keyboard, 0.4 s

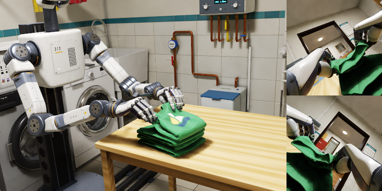R 10 401 1050, 74 56 -37, 50 -83 -24, 2, tips 15 34 126, 22 51 126, 3 51 126, -13 47 122, -28 49 109. L 98 402 1144, 33 56 -76, -22 83 51, 0, tips 16 -43 123, 25 -57 126, 4 -55 125, -12 -48 121, -28 -50 109. Base. Camera 1314, -2 28 96, 100 7 0

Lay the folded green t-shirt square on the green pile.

R> a3 f8 w4 x2 L> a3 f9 w4
